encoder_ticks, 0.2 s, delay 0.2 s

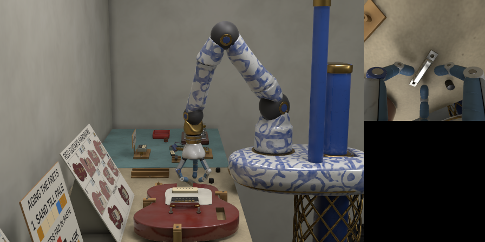R joints -33 34 -35 139 58 22 103, 357 3 18, -1 0 -100, -92 -39 1, 45, tips 0 -30 132, 26 15 133, -26 15 133. Torso joints 591. Base. Camera 387 1869 600, 1 -98 -19, -100 -1 -1
1673,2439,1648,3630,2712,2301,3224,45,0,-30,132,26,15,133,-26,15,133,591,0,0,2048

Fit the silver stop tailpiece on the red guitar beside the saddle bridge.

1724,2465,1705,3624,2767,2274,3169,45,0,-30,132,26,15,133,-26,15,132,591,0,0,2048
